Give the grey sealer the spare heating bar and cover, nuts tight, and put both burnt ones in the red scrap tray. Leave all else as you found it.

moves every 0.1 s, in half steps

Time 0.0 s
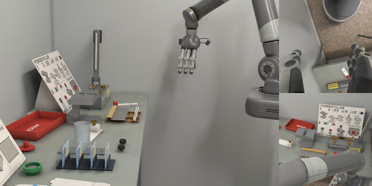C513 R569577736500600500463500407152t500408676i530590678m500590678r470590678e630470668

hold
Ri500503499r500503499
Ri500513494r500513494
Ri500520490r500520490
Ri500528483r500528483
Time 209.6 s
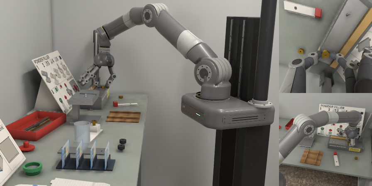C513 R452603741495600498407495463024t500475676i530621660m500522678r470624657e518508670

Rt500506498i500500499r500497503
R499500498500504500500t500507498i500497502m500490497r500494505
R502500499500518500500t500507498i500496503m500490497r500492506
R502500499500532500500t500507498i500497502m500489497r500492506
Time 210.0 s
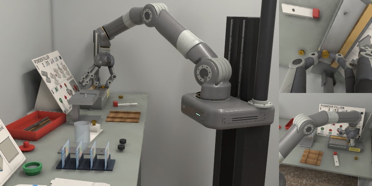C513 R452603741495600499405495469021t500477676i530613666m500521678r470618662e518508670

R499500498500538500500t500508498i500498501m500487496r500492506
R499500498500540500500t500508497i500499501r500492505
R501500497498540501500t500509497i500501500r500492505
R500500496498536501500t500506498i500501499m500491497r500496503
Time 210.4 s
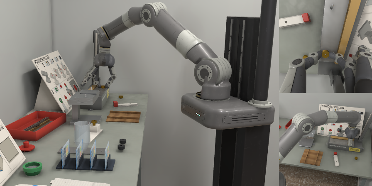C513 R452603741494600500400494498020t500477676i530608670m500520678r470608668e517507668

R500500496500520500500t500501500m500497499r500502499
R500498500t500499500m500501500r500505497
R500494500500494500500t500497500m500503500
R500494500500490500500t500496500m500504500
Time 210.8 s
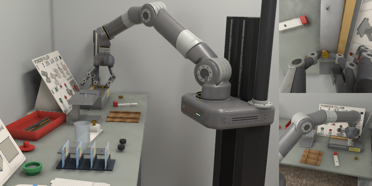C513 R452602740494600500400494504024t500475676i530608670m500522678r470611667e516507667

R500494500500492500500t500495500i500501500m500505500r500502499
Ri500508495r500507495
Rt500498500i500512491r500509493
Rr500509493
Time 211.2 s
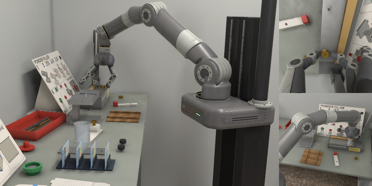C513 R451602741494600500400494502032t500471676i530615665m500526678r470617663e516507667

R500496500i500509493r500507495
R500482500i500506495
R503468501500496500500r500501499
R514470506500482500500i500502498r500501499
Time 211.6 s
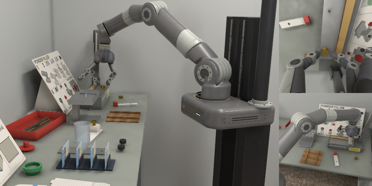C513 R452597741494600500400494499033t500471676i530624658m500527678r470622659e517506667

R527482513499464498500t500499500m500501500
R539496521499444498500i500501499r500503497
R551504526500426500500i500503497m500501500
R560506530502416499500
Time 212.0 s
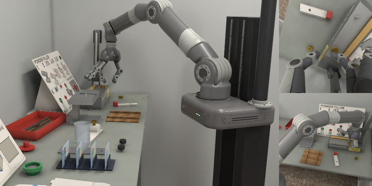C513 R462597746496600498412495453034t500470676i530622659m500528678r470622659e523504671

R561508532501412497500r500504497
R558510531501412497500
R555516533502414499500r500502498
R541536533502420499500
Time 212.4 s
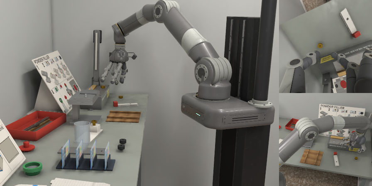C513 R474600753498600497461497408035t500470676i530622659m500528678r470625656e531504677

R524556530502434499500
R505556524500456500500
R497538517502478499500
R496518506502492499500
